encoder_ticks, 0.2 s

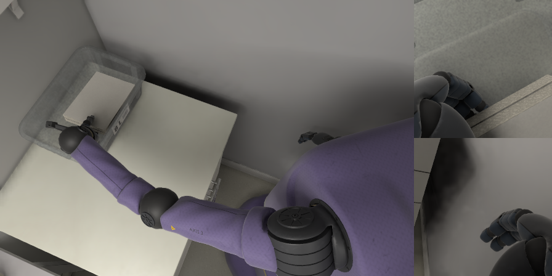R joints -1 13 -49 123 -13 -84 45, 285 -41 862, -12 8 -99, 99 12 -11, 83, tips 17 -11 104, 26 92 107, 7 92 107. L joints 39 46 4 43 52 -71 120, 543 651 949, 86 -28 -43, 36 -26 89, 30, tips 19 -18 104, 26 -64 108, 7 -64 108. Torso joints 431. Camera 72 423 1793, 36 -13 -92, -28 -96 2
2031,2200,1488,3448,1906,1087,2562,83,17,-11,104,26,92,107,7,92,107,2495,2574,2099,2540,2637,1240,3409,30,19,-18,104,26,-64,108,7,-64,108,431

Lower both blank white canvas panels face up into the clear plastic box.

2031,2200,1489,3449,1906,1087,2562,83,17,-11,104,26,92,107,7,92,107,2508,2574,2066,2557,2598,1225,3436,36,19,-15,104,26,-68,108,7,-68,108,431
